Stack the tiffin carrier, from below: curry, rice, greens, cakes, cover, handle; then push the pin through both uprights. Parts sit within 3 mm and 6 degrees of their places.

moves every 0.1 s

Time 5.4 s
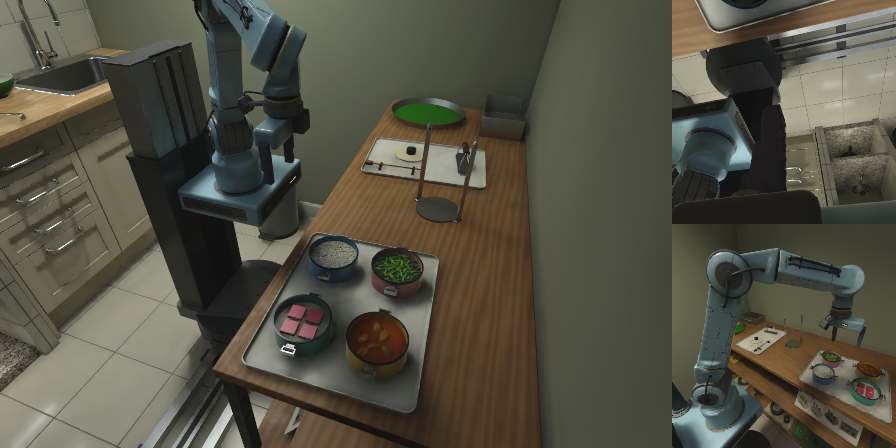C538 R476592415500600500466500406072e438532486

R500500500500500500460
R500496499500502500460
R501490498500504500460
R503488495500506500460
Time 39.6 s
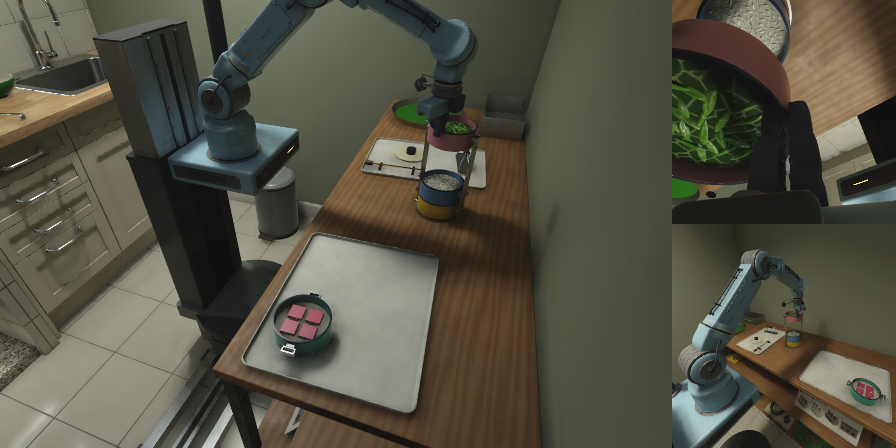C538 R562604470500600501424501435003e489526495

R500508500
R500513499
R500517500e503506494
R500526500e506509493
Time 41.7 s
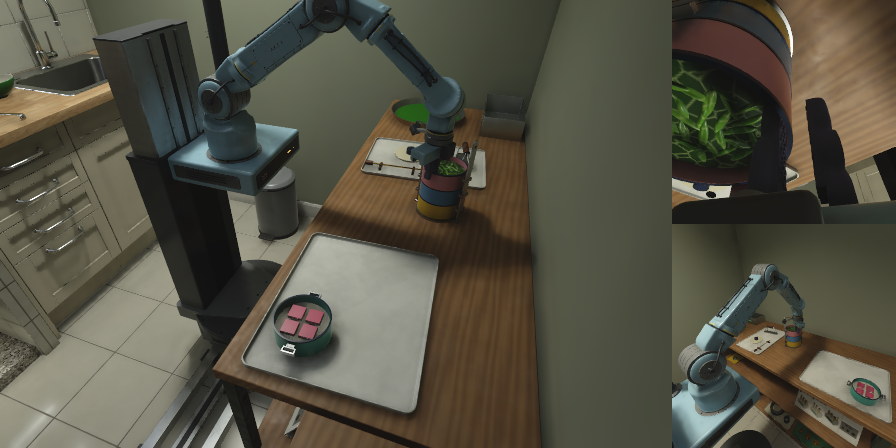C538 R562633470500600501424501435014e497537491

R501485501
R498484498500501500500
R494489494500502500500
R484494484500504500500
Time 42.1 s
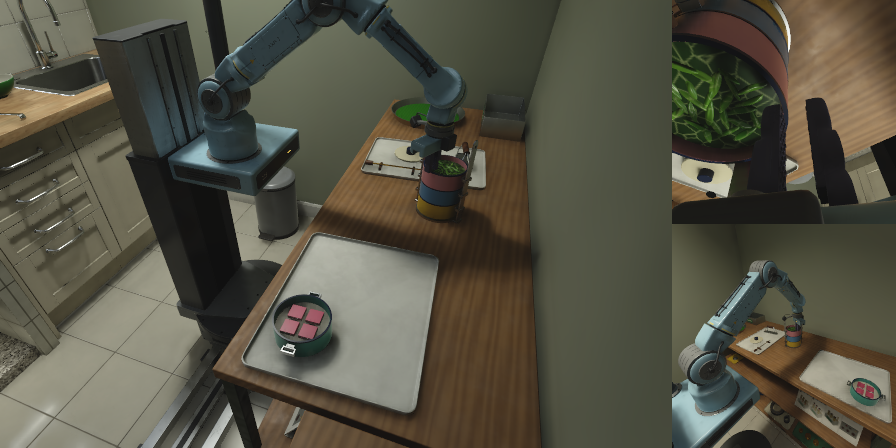C538 R561627469500600501423501436014e495534491

R474497475500506500500
R467500467500509500500
R464502463500510500500
R461504461500511500500
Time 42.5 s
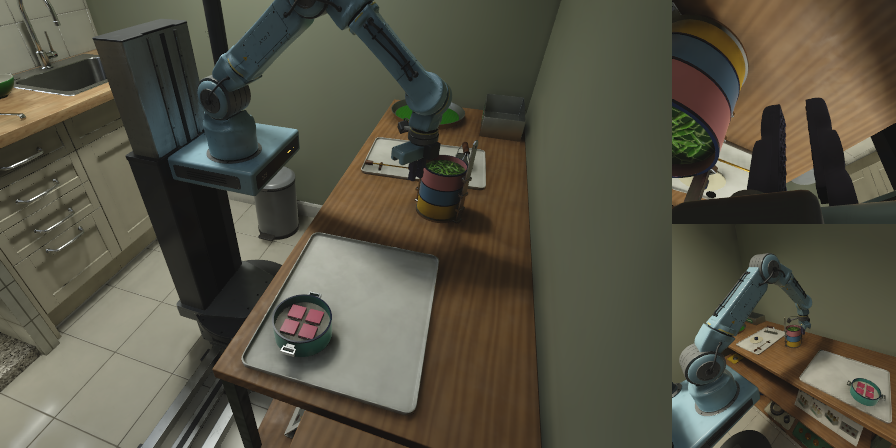C538 R547627456501600500416501446014e488529485

R462505461500512500500
R462505461500513501500
R462506460500513501500
R462506461500512500500
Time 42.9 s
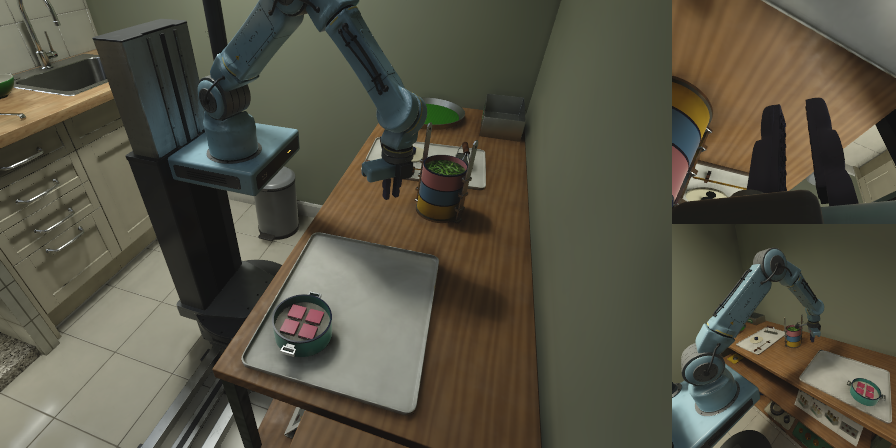C538 R531629438500600500407500463014e481527477

R462507462500512500500
R462507460500513500500
R463507461500513500500
R462508461499514500500
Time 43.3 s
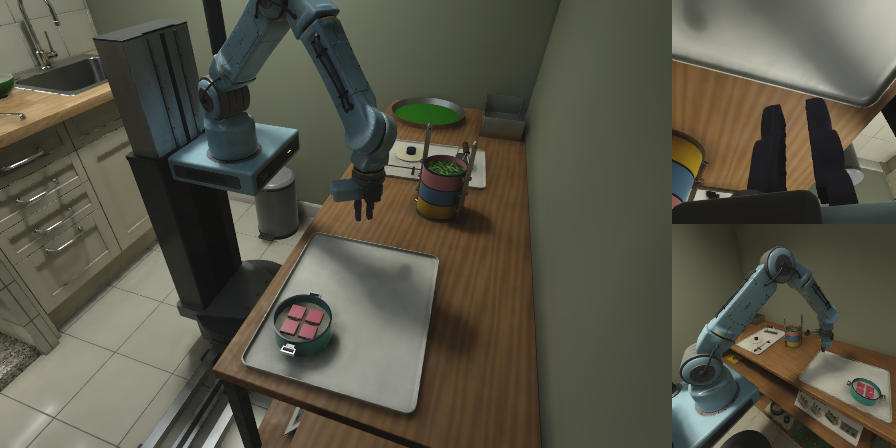C538 R514632421501600501402501482014e474528468

R462509462499513500500
R464509462500513500500
R462509460500513501500e483511474
R462509461500512501500e482513474
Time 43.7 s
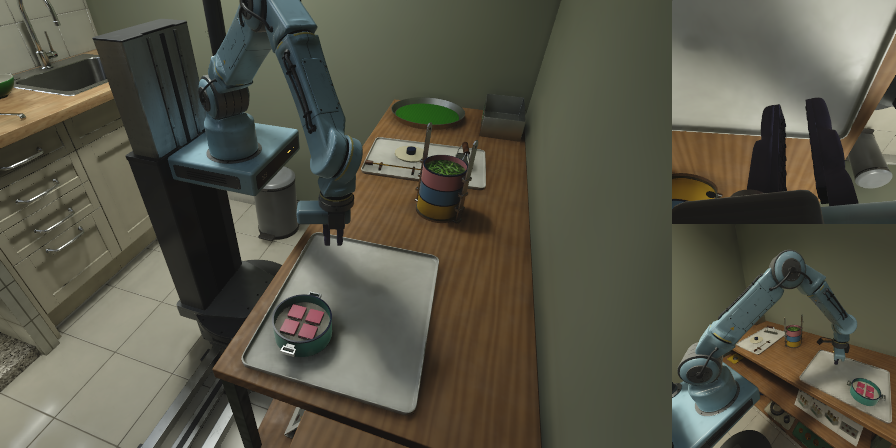C538 R497636404500600500400500502014e467532458

R463510461500512500500e484514476
R463512461500512500500
R463512462500511500500
R464513464500510500500
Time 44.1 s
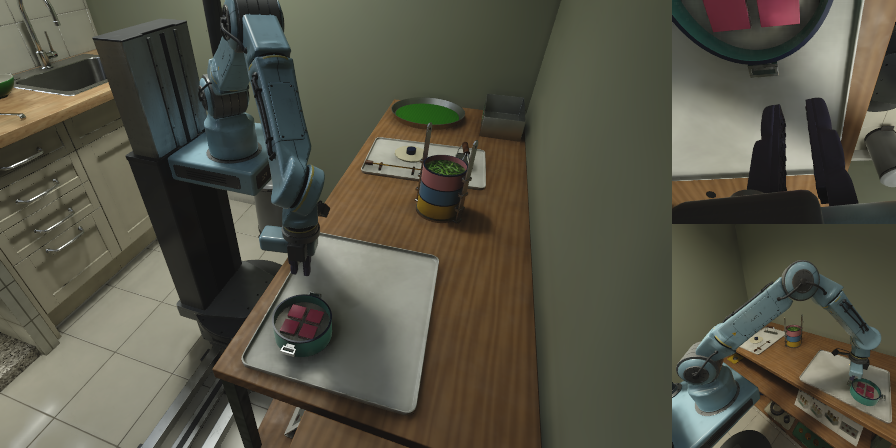C538 R483640389500600500402500518014e460540447

R468513467500509500500
R478513476499507500500
R486511485499504500500
R494506494500502500500
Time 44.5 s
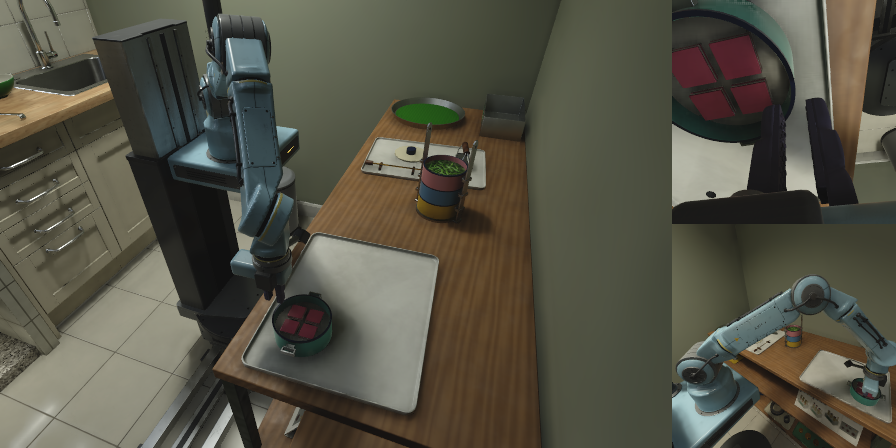C538 R470646376500600500405500530014e455547439

R498502498500501500500
hold
hold
R500505501
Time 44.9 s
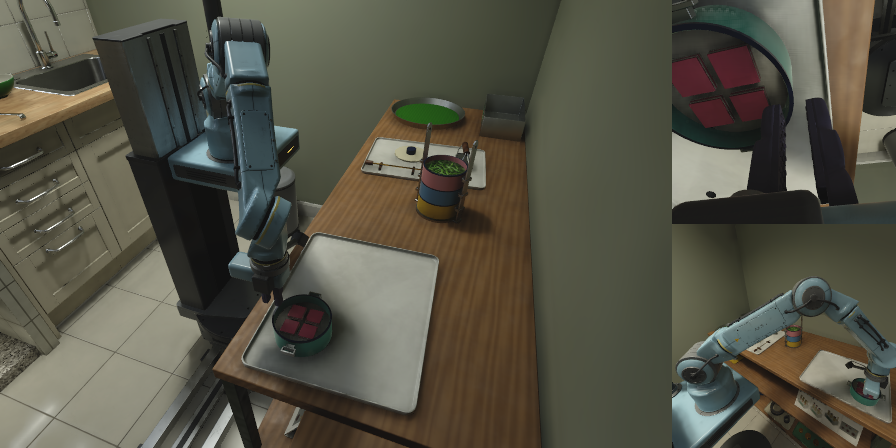C538 R470647375500600500405500531014e455548439

R500510501
R500515500
R500517500
R500516500
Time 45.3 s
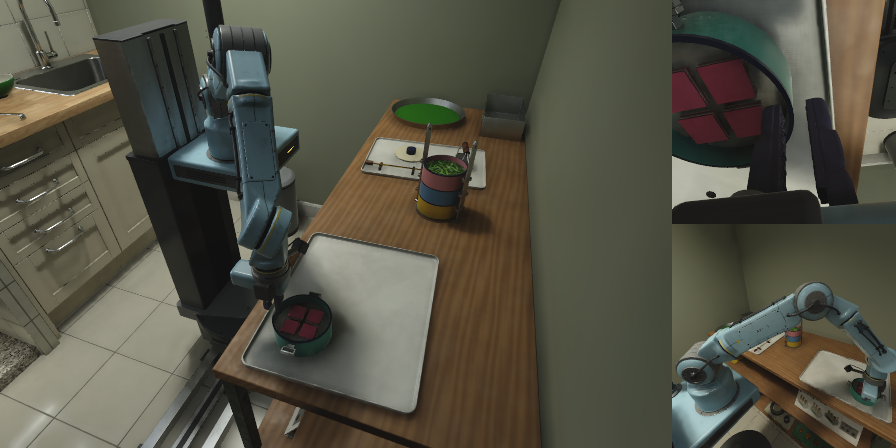C538 R470653375500600500405500530014e456551437

R500512500500499500500
R499507500
R498502501
hold
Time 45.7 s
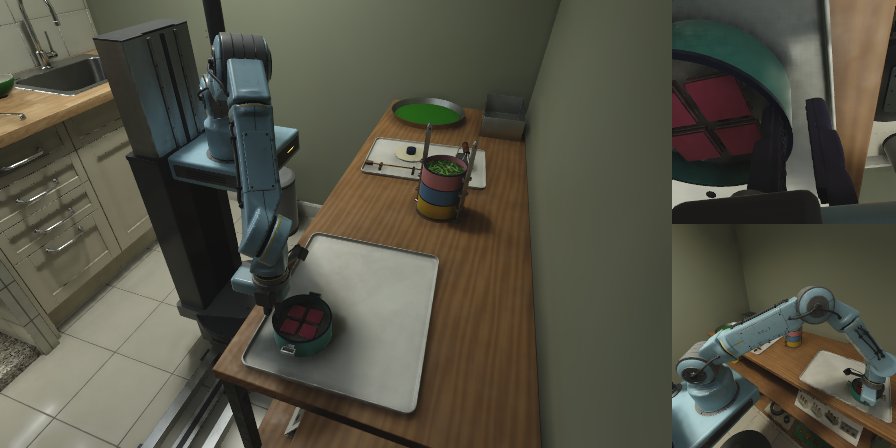C538 R469656375500600500404500530014e456553436

hold
R500499500500500500486
hold
R500500500
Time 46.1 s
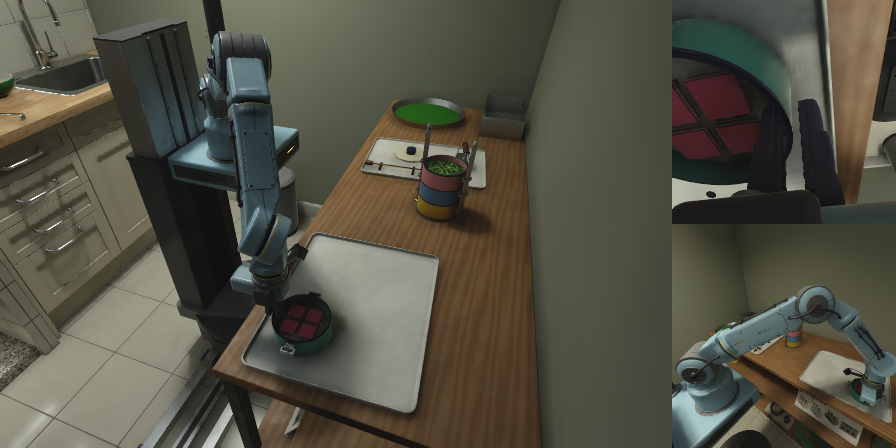C538 R469656375500600500404500530004e456553436

hold
hold
hold
hold
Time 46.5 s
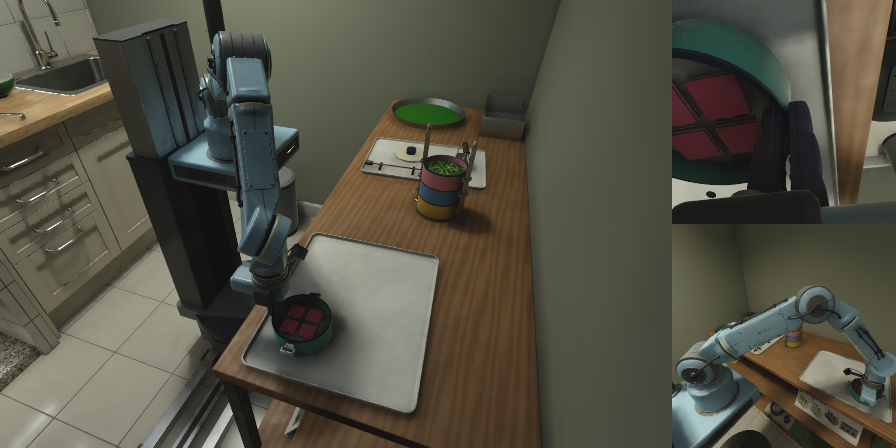C538 R469656376500600500404500530003e456553436

hold
R500494500
R501487501
R505483504500499500500
R510482510500496499500
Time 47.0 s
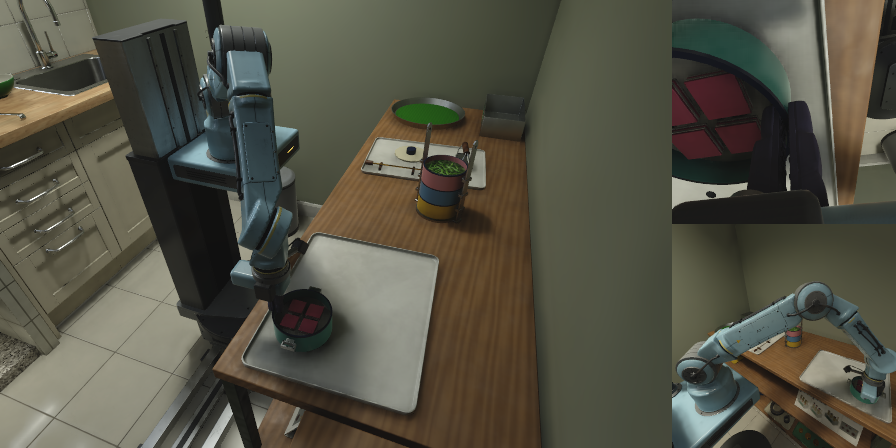C538 R470652376499600500404499529003e456550438

R518479518500493499500
R526474526499491499500
R533472532499489499500
R534473534500487499500
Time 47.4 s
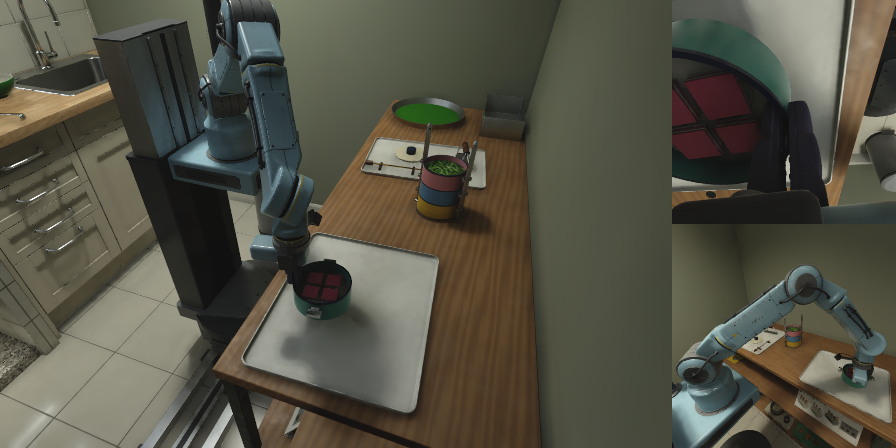C538 R481642387500600499401500516003e460539447

R533473534500486499500
R533473533500486499500
R535473535500486499500
R535474535500486500500
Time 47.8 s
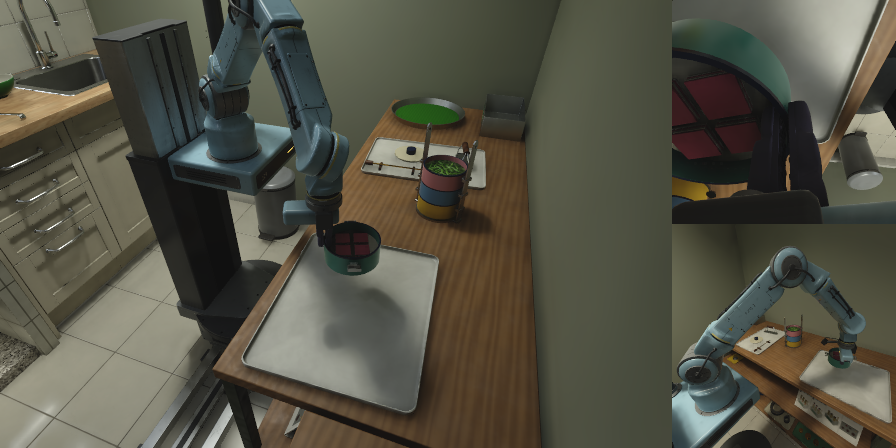C538 R496630402501600500400501494003e464529459

R534475535500485500500
R534475534501485499500
R535474535501485499500
R535475534500486499500
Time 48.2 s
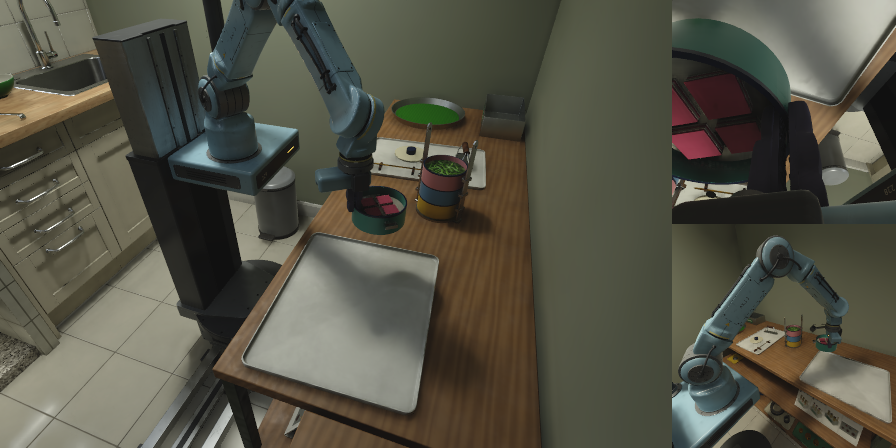C538 R511619418501600500404501472003e468523470

R536475536500485499500
R535476535500486499500
R535476535501486499500e504494515
R534477535501487499500
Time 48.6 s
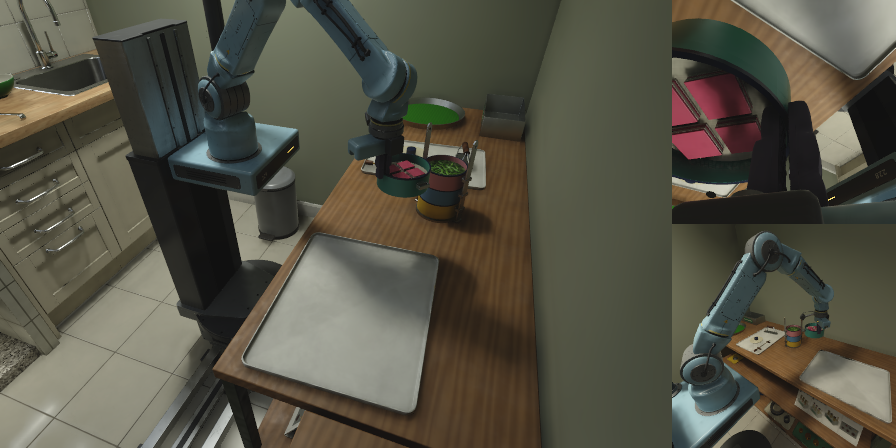C538 R526609433501600501413501451003e470519478

R535477536501487499500
R536477537500488499500
R536479536500492499500
R535479536501495499500
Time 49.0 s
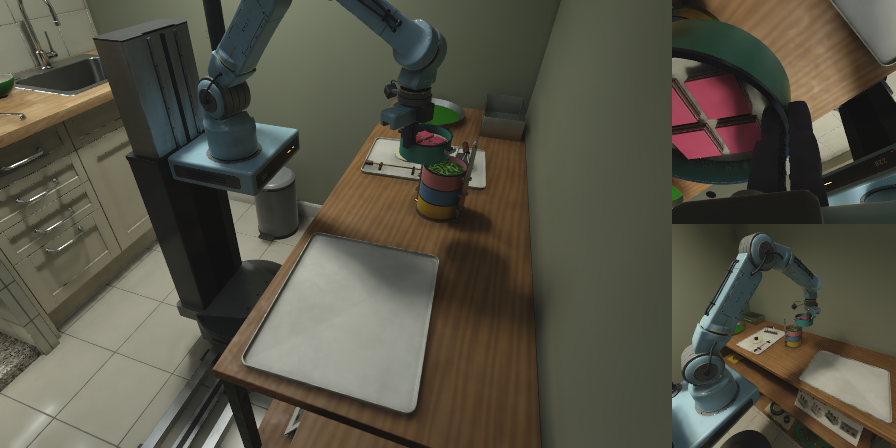C538 R542599449502600501422502437003e475518486

R536481536501497499500
R535483535
R531488532
R526492526
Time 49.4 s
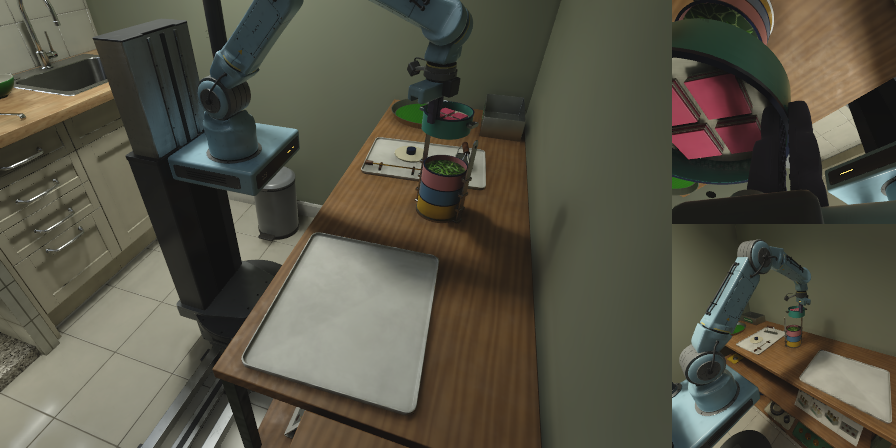C538 R557592465502600501424502435003e482521492

R517498517
R510504509
R504503504
hold
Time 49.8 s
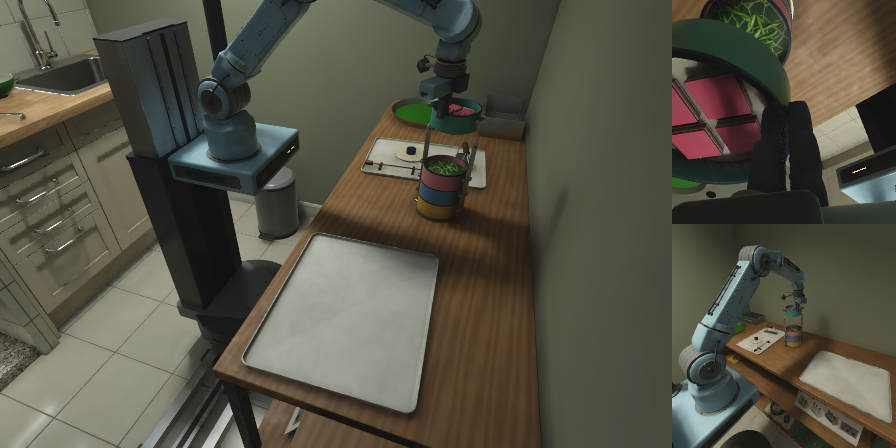C538 R562593470502600501424502435003e486523494

hold
hold
R500505499
R499511500
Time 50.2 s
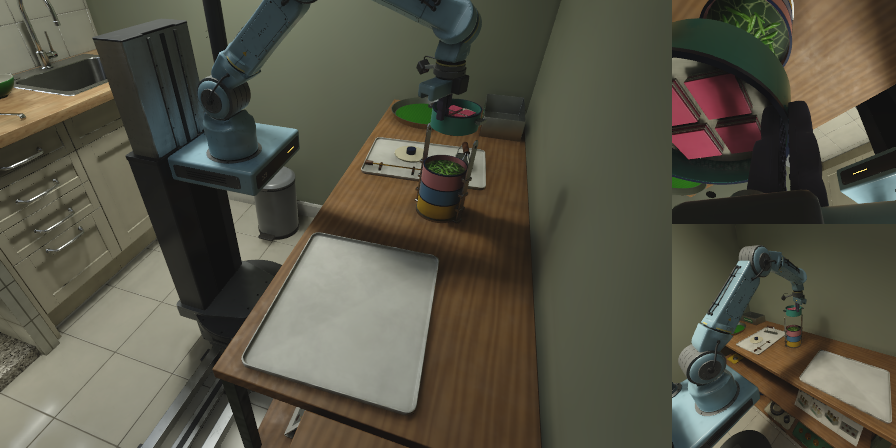C538 R562594470502600501424503435003e486523494

R499517500500499500500
R500519499500499501500
R500517500
R500512500
